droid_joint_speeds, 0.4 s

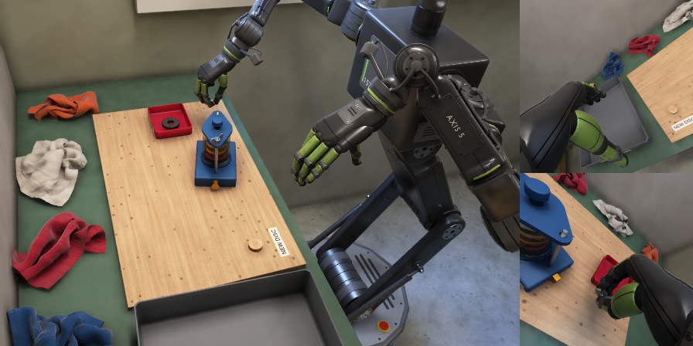R joints 105 75 -118 127 51 -54 62, 440 -285 122, 2 1 -100, 100 8 2, 7, tips 15 35 124, 24 56 126, 6 59 126, -10 41 58, -21 40 52. L joints 94 69 -50 120 85 -103 47, 400 302 372, 0 0 -100, -100 0 0, 96, tips 15 12 123, 21 -106 124, 4 -106 125, -13 -107 122, -28 -104 102. Torso joints 459. Base. Camera 778 849 926, -31 -67 -67, -94 34 9

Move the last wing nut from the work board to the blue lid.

[0.21, -0.40, 0.30, 0.07, 0.35, -0.46, 0.24, 1.00, 0.000, 0.003, 0.000, -0.002, -0.002, -0.001, 0.001, -0.003, -0.003, 0.000, 0.000, 0.000, -0.001, 0.003, -0.002, 0.00, 0.00, 0.00, 0.00, 0.00, 0.00, 0.00, 0.00, 0.000, 0.000, 0.000, 0.000, 0.000, 0.000, 0.000, 0.000, 0.000, 0.000, 0.000, 0.000, 0.000, 0.000, 0.000, 0.000, 0.000, 0.000, 0.000]
